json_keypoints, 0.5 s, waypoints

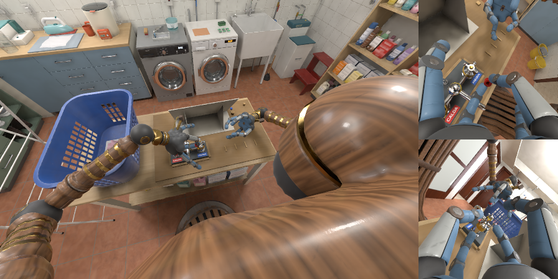R 454 -369 990, -13 98 12, 99 14 0, 38, tips 0 -29 179, 59 0 179, 0 29 178, -59 0 179. L 453 -142 1011, -8 -69 -72, -32 -67 67, 13, tips 0 15 178, 116 0 177, 0 -17 178, -122 0 175. Base. Head -28 58. Camera 96 -35 1658, 46 -25 -85, -47 -88 0
{"right": {"points": [470.5, -486.8, 975.7, 425.6, -372.6, 989.9, 483.0, -364.8, 989.8], "thumb": [0.0, -28.7, 178.9], "index": [59.2, -0.2, 178.9], "middle": [0.0, 28.8, 178.4], "ring": [-59.5, -0.2, 179.1]}, "left": {"points": [462.5, -59.7, 1097.5, 447.3, -152.8, 1021.6, 457.9, -131.0, 999.7], "thumb": [0.0, 15.0, 178.4], "index": [115.9, 0.0, 177.1], "middle": [-0.2, -17.2, 178.3], "ring": [-121.6, 0.0, 175.0]}, "base": [0.0, 0.0, 0.000], "head": [-0.489, 1.016]}

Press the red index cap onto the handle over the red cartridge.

{"right": {"points": [470.4, -486.6, 976.0, 425.7, -372.4, 990.2, 482.9, -364.6, 990.1], "thumb": [0.0, -28.5, 178.8], "index": [58.8, -0.2, 178.7], "middle": [0.0, 29.5, 178.6], "ring": [-59.2, -0.2, 179.1]}, "left": {"points": [431.6, -129.4, 1036.5, 439.6, -247.5, 1014.3, 440.6, -242.0, 994.7], "thumb": [0.0, 8.3, 174.6], "index": [116.6, 0.0, 176.6], "middle": [0.5, -6.3, 172.5], "ring": [-121.3, 0.0, 175.2]}, "base": [-0.1, -0.1, 0.000]}
